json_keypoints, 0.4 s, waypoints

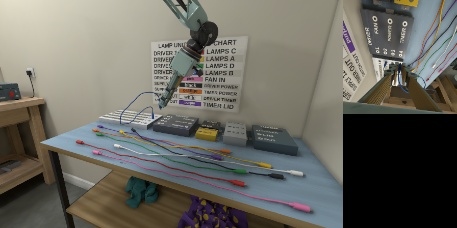R 857 -333 994, 0 51 -86, -100 -1 0, 12. Camera 185 -648 1155, 89 36 -29, 38 -92 0
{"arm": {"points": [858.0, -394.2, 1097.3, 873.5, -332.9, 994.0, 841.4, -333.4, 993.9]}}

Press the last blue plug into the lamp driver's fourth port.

{"arm": {"points": [859.1, -398.5, 1028.1, 869.4, -326.2, 932.4, 849.1, -326.0, 932.5]}}
